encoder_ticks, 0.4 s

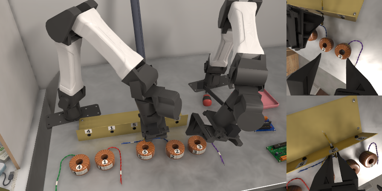R joints 41 10 116 44 79 58, 250 -41 882, -1 25 -97, 27 93 23, 16. L joints 28 25 87 59 67 24, 357 51 930, -5 -42 -91, 8 90 -42, 75. Camera 753 -268 1465, -73 26 -63, 34 94 0
2518,2165,3371,2553,2947,2709,16,2362,2337,3034,2717,2808,2320,75

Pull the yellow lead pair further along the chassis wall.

2518,2163,3368,2565,2947,2709,15,2362,2337,3034,2717,2808,2321,75
